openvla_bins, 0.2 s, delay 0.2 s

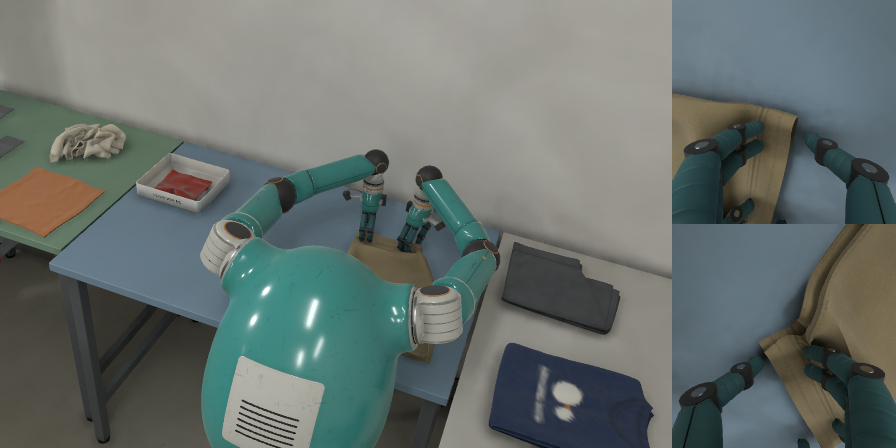R 222 61 2076, -13 78 61, -66 39 -64, 44, tips 0 -31 145, 12 30 147, -12 30 146. L 94 22 2109, -7 82 57, 18 -55 82, 44, tips 0 31 145, 12 -29 147, -12 -30 147. Base. Camera 2093, 9 -80 -60

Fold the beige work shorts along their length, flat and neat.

127 130 126 127 127 129 93 128 128 128 128 128 128 128 128 128 127 129 126 125 127 128 92 128 128 128 128 128 128 128 128 128 128 128 128
